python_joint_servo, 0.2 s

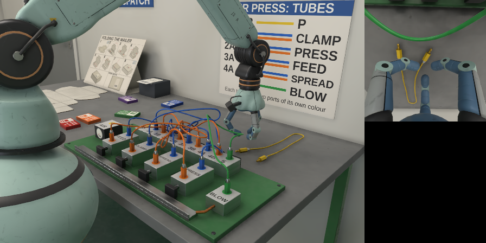R joints 27 47 86 5 41 -78, 500 -259 41, 1 0 -100, 66 75 0, 26, tips 0 -21 133, 19 10 133, -19 10 133. Torso joints 292. Base. Camera -350 -575 406, 79 51 -34, 54 -84 0
arm.servo_j([0.463, 0.813, 1.494, 0.082, 0.724, -1.368])
arm.gripper.move(0.026)
arm.move_thumb(0.000, -0.021, 0.133)
arm.move_index(0.019, 0.010, 0.133)
arm.move_middle(-0.019, 0.010, 0.133)
torso.move(0.292)
base.move(0.000, 0.000, 0.000)

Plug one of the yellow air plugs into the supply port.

arm.servo_j([0.460, 0.825, 1.485, 0.071, 0.727, -1.356])
arm.move_index(0.018, 0.011, 0.133)
arm.move_middle(-0.019, 0.011, 0.133)
